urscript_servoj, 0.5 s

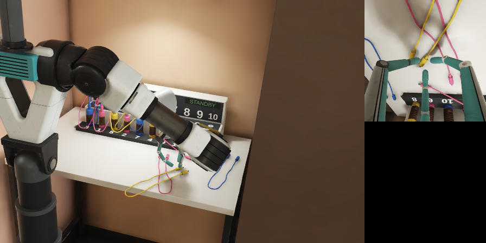R joints 16 57 -42 126 36 -95 2, 444 -347 34, 17 -19 -97, 65 76 -4, 27, tips 0 -20 200, 17 10 199, -17 10 199. Torso joints 494. Base. Camera -886 -646 864, 88 19 -43, 25 -97 8
servoj([0.2710, 0.9895, -0.7376, 2.1964, 0.6270, -1.6496, 0.0268])
rq_move(216)
set_thumb([0.000, -0.020, 0.200])
set_index([0.017, 0.010, 0.199])
set_middle([-0.017, 0.010, 0.199])
set_torso([0.494])
set_base([0.000, 0.000, 0.0000])

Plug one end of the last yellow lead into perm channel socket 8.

servoj([0.2490, 0.9639, -0.7633, 2.1328, 0.5806, -1.5938, 0.0216])
rq_move(215)
set_thumb([0.000, -0.020, 0.199])
set_base([0.000, 0.000, -0.0001])
